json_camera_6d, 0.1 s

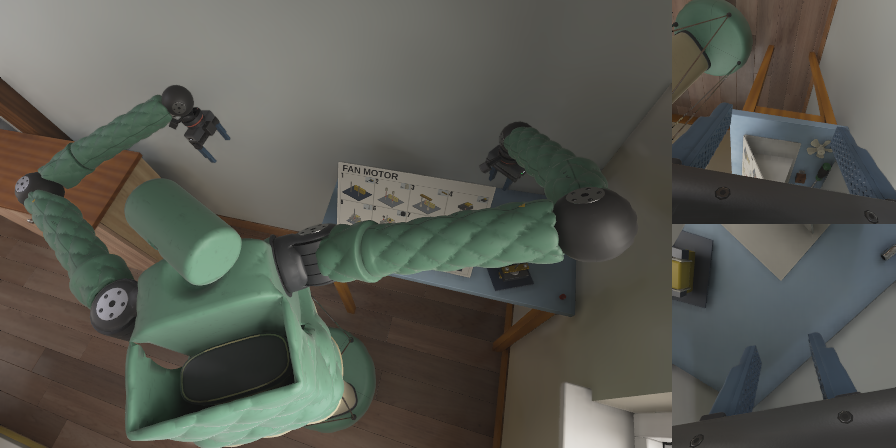R 528 -137 1194, 15 48 87, -61 -65 46, 44. L -398 -259 1259, 34 51 79, 35 -85 40, 90. Base. Camera 1296, -15 -47 -87
{"right": {"position": [0.528, -0.137, 1.194], "rotation": [-0.781, 0.595, -0.191, -0.607, -0.648, 0.460], "gripper": 0.044}, "left": {"position": [-0.398, -0.259, 1.259], "rotation": [-0.873, -0.145, 0.466, 0.352, -0.848, 0.395], "gripper": 0.090}, "base": [0.000, 0.000, 0.000]}

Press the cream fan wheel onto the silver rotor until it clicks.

{"right": {"position": [0.479, -0.157, 1.205], "rotation": [-0.748, 0.627, -0.216, -0.647, -0.616, 0.451], "gripper": 0.044}, "left": {"position": [-0.398, -0.259, 1.259], "rotation": [-0.873, -0.146, 0.465, 0.352, -0.849, 0.395], "gripper": 0.090}, "base": [0.000, 0.000, 0.000]}
